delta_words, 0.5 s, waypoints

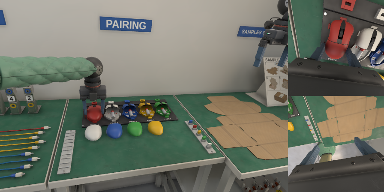R 494 162 676, 0 100 0, 96 0 27, 110. L -196 455 722, 0 100 -1, 97 1 24, 65. Base. Camera 494, 3 45 89, 100 -8 0

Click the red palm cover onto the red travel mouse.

R right 0 tipaway 0 L down 15 near 1 tipaway 0 close 12 B500500500
